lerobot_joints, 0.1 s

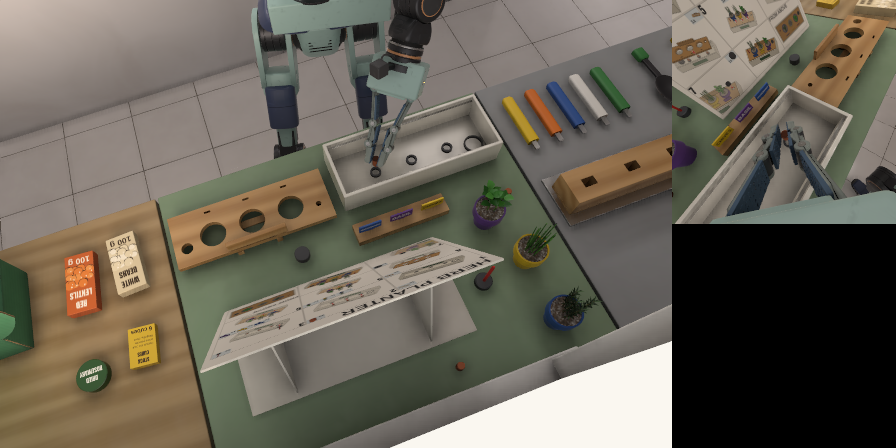R joints 20 36 59 138 81 -63 142, 460 81 77, 57 -32 -76, -48 -88 1, 12. Torso joints 356. Base. Camera 970 -9 891, -42 -1 -91, 11 99 -5
{"j1.pos": 19.7, "j2.pos": 36.4, "j3.pos": 58.6, "j4.pos": 137.6, "j5.pos": 80.5, "j6.pos": -63.4, "j7.pos": 141.7, "grip.pos": 9, "t1.pos": 356.3, "forward.pos": 0.0, "left.pos": 0.0, "turn_left.pos": 0.0}

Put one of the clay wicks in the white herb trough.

{"j1.pos": 19.0, "j2.pos": 37.4, "j3.pos": 57.7, "j4.pos": 137.8, "j5.pos": 79.4, "j6.pos": -63.8, "j7.pos": 142.8, "grip.pos": 5, "t1.pos": 356.3, "forward.pos": 0.0, "left.pos": 0.0, "turn_left.pos": 0.0}
